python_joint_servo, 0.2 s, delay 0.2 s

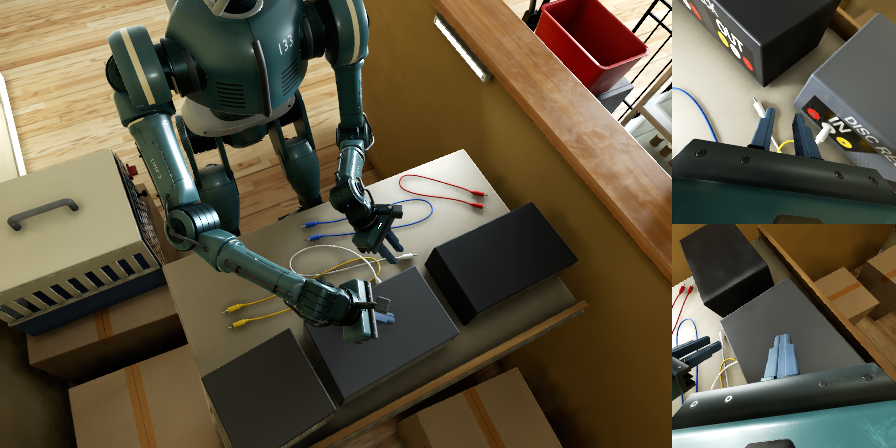R joints 62 3 -44 54 68 -67 -39, 637 59 900, 25 66 -71, 94 -35 0, 0. L joints 15 3 -29 109 -30 -100 55, 486 178 813, 54 42 -73, 60 -80 -1, 26. Torso joints 354. Base. Camera 823 -215 1834, -40 26 -88, 44 90 6
right.servo_j([1.083, 0.049, -0.770, 0.938, 1.184, -1.161, -0.688])
right.gripper.move(0.000)
left.servo_j([0.259, 0.055, -0.507, 1.896, -0.517, -1.742, 0.964])
left.gripper.move(0.026)
torso.move(0.354)
base.move(0.000, 0.000, 0.000)

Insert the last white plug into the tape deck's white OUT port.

left.servo_j([0.282, -0.060, -0.405, 1.751, -0.751, -1.825, 1.172])
